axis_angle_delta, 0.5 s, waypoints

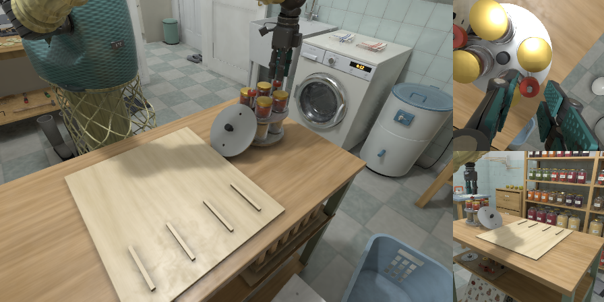R 867 152 232, 0 0 -100, -4 100 0, 36. Base. Camera 1171 -624 565, -41 64 -65, 82 57 3

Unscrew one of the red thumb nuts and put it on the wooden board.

position: 0.2 0.2 -3.1; rotation: 0.02 -0.02 -1.00 0.5
base: 0.0 0.0 0.0
